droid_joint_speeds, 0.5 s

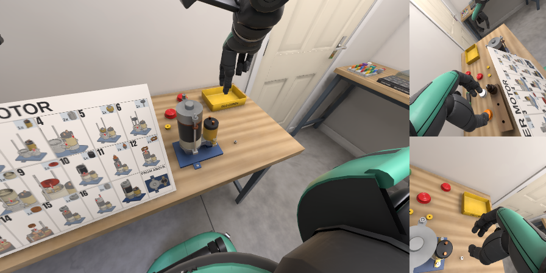R joints 165 59 -132 130 89 -84 87, 428 -227 243, 0 1 -100, 90 -44 -1, 23, tips 15 28 124, 24 65 125, 6 66 125, -10 40 66, -21 40 59. L joints 106 50 -59 81 116 -99 -37, 494 213 338, 1 0 -100, -18 98 0, 41, tips 15 -19 124, 24 -75 126, 6 -75 126, -10 -40 66, -21 -39 59. Torso joints 232. Base. Camera 137 -33 420, 60 -30 -75, -39 -92 5

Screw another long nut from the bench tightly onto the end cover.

[-0.47, 1.09, 0.36, -0.07, 0.32, 0.36, -2.56, 0.77, 0.000, 0.000, 0.000, 0.000, 0.000, 0.000, 0.000, 0.000, 0.000, 0.000, 0.000, 0.000, 0.000, 0.000, 0.000, -0.01, 0.01, 0.00, 0.01, 0.00, 0.01, 0.00, 0.57, 0.000, 0.000, 0.000, 0.000, 0.000, 0.000, 0.000, 0.000, 0.000, 0.000, 0.000, 0.000, 0.000, 0.000, 0.000, 0.004, 0.000, 0.000, 0.000]
